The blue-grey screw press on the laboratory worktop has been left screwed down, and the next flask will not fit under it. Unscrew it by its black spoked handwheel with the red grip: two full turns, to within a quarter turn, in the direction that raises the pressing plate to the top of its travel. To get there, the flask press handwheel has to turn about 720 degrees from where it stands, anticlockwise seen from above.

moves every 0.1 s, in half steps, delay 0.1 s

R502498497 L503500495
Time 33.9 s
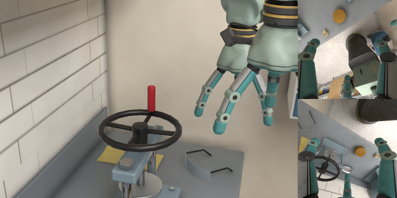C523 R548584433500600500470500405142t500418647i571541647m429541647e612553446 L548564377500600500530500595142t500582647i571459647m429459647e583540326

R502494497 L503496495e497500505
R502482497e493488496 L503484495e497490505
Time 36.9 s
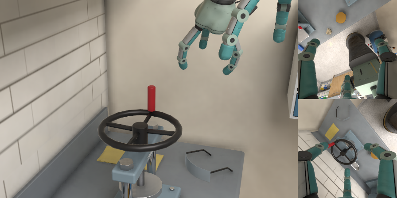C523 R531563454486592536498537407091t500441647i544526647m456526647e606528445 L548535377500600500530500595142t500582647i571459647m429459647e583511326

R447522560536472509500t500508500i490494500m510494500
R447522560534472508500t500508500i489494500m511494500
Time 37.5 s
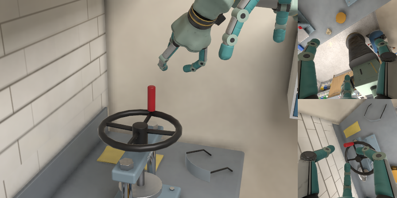C523 R516570472468575558516565425051t500459647i526515647m474515647e604537450 L548535377500600500530500595142t500582647i571459647m429459647e583511326

R452526555536472509500t500512500i489493500m511493500
R454526556534472508500t500513500i489493500m511493500
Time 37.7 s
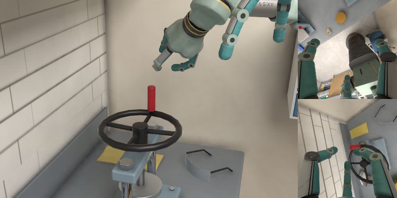C523 R511572478461567563521573435036t500467647i519511647m481511647e604540453 L548535377500600500530500595142t500582647i571459647m429459647e583511326

R456528553534472508500t500513500i493496500
R457526551533474510500t500513500i494497499m506497499
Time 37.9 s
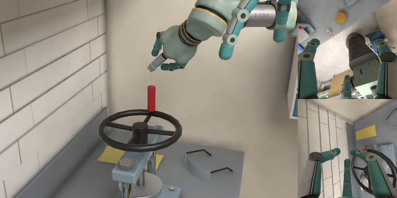C523 R506574483454559566524580445021t500475647i514508647m487507647e604544456 L548535377500600500530500595142t500582647i571459647m429459647e583511326

R460526546532474509500t500513499i496498499m504498499
R467522541530478508500t500504498i493496497m507496497
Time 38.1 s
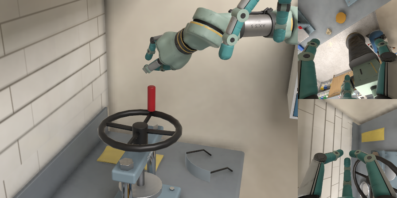C523 R502577488447551567526586455012t500484647i511506647m489506647e604548458 L548535377500600500530500595142t500582647i571459647m429459647e583511326

R475518532525480505500t500512494i481489489m518489489
R483512522520486505500t500501500i498499499m502499499
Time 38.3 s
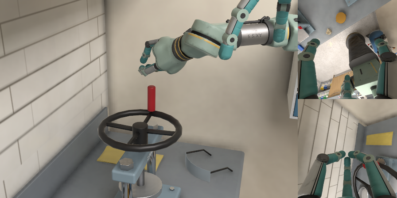C523 R499579491442545568527589464001t500487644i506503644m494502644e604552460 L548535377500600500530500595142t500582647i571459647m429459647e583511326

R491506511511490504500t500510496i489495493m511495493
Rt500504499i495499497m505499497
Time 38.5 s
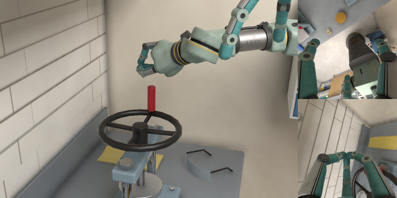C523 R498580493439541568527591469000t500489644i506502644m494502644e604553461 L548535377500600500530500595142t500582647i571459647m429459647e583511326

R502498497t500497501i502502501m499502501
Rt500498501i500501500m500501500
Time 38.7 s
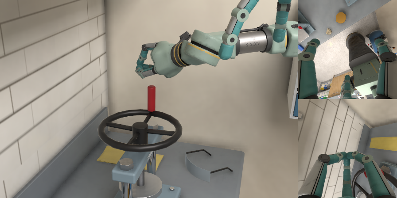C523 R497580493438540567527591470002t500489645i507503645m493503645e605554462 L548535377500600500530500595142t500582647i571459647m429459647e583511326

hold
R502496497t500507497i490495495m509495495
Rt500514493i482490488m518491488
